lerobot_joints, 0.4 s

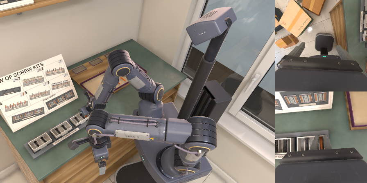R joints -32 47 -45 127 -92 21 154, 402 -332 58, 24 -52 -82, -91 -42 1, 17. L joints -25 19 0 90 -18 81 29, 429 119 318, 0 0 -100, 0 -100 0, 110. Torso joints 584. Base. Camera 535 535 1135, -33 -62 -71, -93 34 13
{"right_j1.pos": -32.2, "right_j2.pos": 46.8, "right_j3.pos": -44.5, "right_j4.pos": 127.3, "right_j5.pos": -92.1, "right_j6.pos": 20.7, "right_j7.pos": 154.2, "right_grip.pos": 16, "left_j1.pos": -25.0, "left_j2.pos": 18.7, "left_j3.pos": -0.3, "left_j4.pos": 89.6, "left_j5.pos": -18.3, "left_j6.pos": 80.9, "left_j7.pos": 29.1, "left_grip.pos": 100, "t1.pos": 584.3, "forward.pos": 0.0, "left.pos": 0.0, "turn_left.pos": 0.0}

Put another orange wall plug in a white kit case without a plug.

{"right_j1.pos": -31.3, "right_j2.pos": 36.8, "right_j3.pos": -47.2, "right_j4.pos": 130.6, "right_j5.pos": -87.1, "right_j6.pos": 19.8, "right_j7.pos": 140.5, "right_grip.pos": 16, "left_j1.pos": -25.0, "left_j2.pos": 18.6, "left_j3.pos": -0.3, "left_j4.pos": 89.6, "left_j5.pos": -18.3, "left_j6.pos": 80.9, "left_j7.pos": 29.1, "left_grip.pos": 100, "t1.pos": 584.2, "forward.pos": 0.0, "left.pos": -0.1, "turn_left.pos": 0.0}
